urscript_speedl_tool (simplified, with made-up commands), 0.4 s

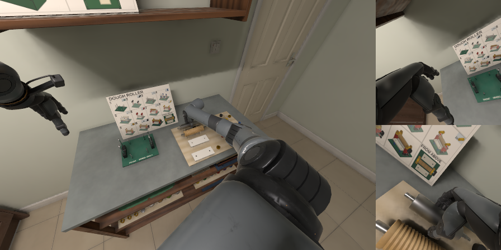R 13 674 673, 8 98 -19, -41 21 89, 55, tips 17 11 124, 27 82 125, 6 82 125, -13 40 67. L -409 283 296, 0 100 0, 66 0 -75, 96, tips 17 13 122, 29 -106 123, 6 -107 125, -18 -107 121. Base. Head -41 45. Camera 713, 0 71 70, 100 0 0

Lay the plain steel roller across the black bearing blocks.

right: speedl(in_tool([-0.001, 0.001, 0.000, 0.00, 0.00, 0.00]), a=5)
right: rq_move(145)
right: set_thumb([0.000, 0.023, 0.000])
right: set_index([-0.002, -0.019, 0.000])
right: set_middle([0.000, -0.019, 0.000])
right: set_ring([0.000, 0.000, 0.000])
left: speedl(in_tool([0.000, 0.000, 0.000, 0.00, 0.00, 0.00]), a=5)
left: rq_move(0)
left: set_thumb([0.000, 0.000, 0.000])
left: set_index([0.000, 0.000, 0.000])
left: set_middle([0.000, 0.000, 0.000])
left: set_ring([0.000, 0.000, 0.000])
set_base([0.000, 0.000, 0.000])
set_head([0.00, 0.00])
